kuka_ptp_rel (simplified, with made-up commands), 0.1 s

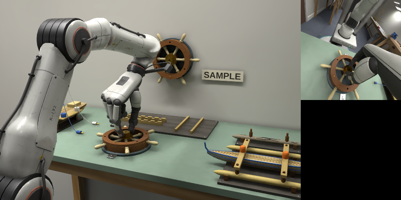R joints 4 27 78 -47 145 140, 527 -12 56, 0 0 -100, -94 35 0, 10, tips 22 44 176, 22 88 178, 9 64 89, -15 60 80, -31 60 72. Torso joints 253. Base. Camera -350 -477 436, 89 38 -27, 38 -92 -3

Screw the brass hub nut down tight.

PTP_REL {A1 -0.11, A2 0.30, A3 -0.38, A4 -0.84, A5 0.75, A6 -0.74}
GRIP(0.0)
SET_thumb({thumb_x 0.0, thumb_y -5.0, thumb_z 1.0})
SET_index({index_x -1.0, index_y 7.0, index_z 2.0})
